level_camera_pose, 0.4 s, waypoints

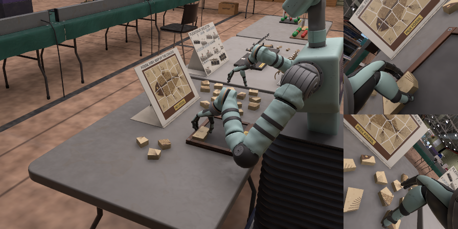R 363 667 1777, 0 100 0, -84 0 55, 81, tips 13 -10 103, 18 89 104, 3 90 105. L 155 735 1375, 0 100 2, 89 1 -46, 51, tips 13 -7 105, 18 -71 106, 3 -70 105. Base. Camera 771, 1 44 90, 100 -2 0
R591667694500600500416500555081t500500500i500500500m500500500 L539684594500600502589501454051t500500500i500500500m500500500 B500500500

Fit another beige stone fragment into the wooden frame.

R579669688500600500426500568072t500508501i500493502m500492500 L534675589500600502587501450052t500501500
